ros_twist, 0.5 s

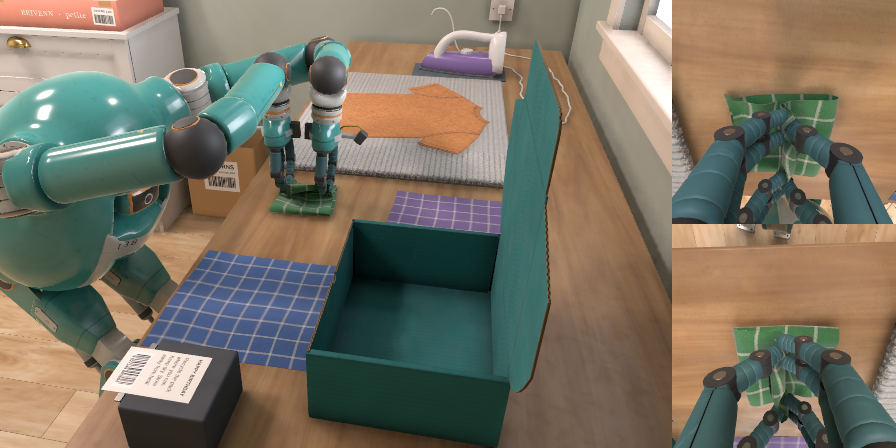R 387 172 807, 4 2 -100, -25 97 1, 0, tips 0 -9 145, 12 1 146, -12 1 146. L 470 193 805, -6 -1 -100, 25 -97 0, 0, tips 0 9 146, 12 -4 147, -12 -3 146. Base. Camera 953 -783 1382, -36 77 -53, 91 42 0

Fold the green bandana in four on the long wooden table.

right_twist: {linear: {x: -0.007, y: 0.026, z: -0.029}, angular: {x: -0.01, y: 0.00, z: -0.02}}
right_gripper: {position: 0.000}
right_thumb: {thumb_x: 0.000, thumb_y: 0.000, thumb_z: 0.000}
right_index: {index_x: 0.000, index_y: 0.000, index_z: 0.000}
right_middle: {middle_x: 0.000, middle_y: 0.000, middle_z: 0.000}
left_twist: {linear: {x: -0.007, y: 0.028, z: -0.027}, angular: {x: 0.00, y: 0.00, z: -0.02}}
left_gripper: {position: 0.000}
left_thumb: {thumb_x: 0.000, thumb_y: 0.000, thumb_z: 0.000}
left_index: {index_x: 0.000, index_y: 0.000, index_z: 0.000}
left_middle: {middle_x: 0.000, middle_y: 0.000, middle_z: 0.000}
cmd_vel: {linear: {x: 0.000, y: 0.000}, angular: {z: 0.000}}
